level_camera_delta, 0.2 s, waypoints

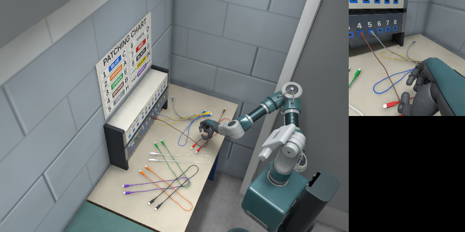R 183 1254 1076, -53 85 -3, -24 -12 96, 6, tips 18 32 106, 18 63 108, 6 43 74, -10 40 66, -22 39 59. Base. Camera 1345, 3 72 69, 100 -4 0

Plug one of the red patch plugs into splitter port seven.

R508508496498477500500t500500500i500500500m500500500r500500500l500500500 B500500500
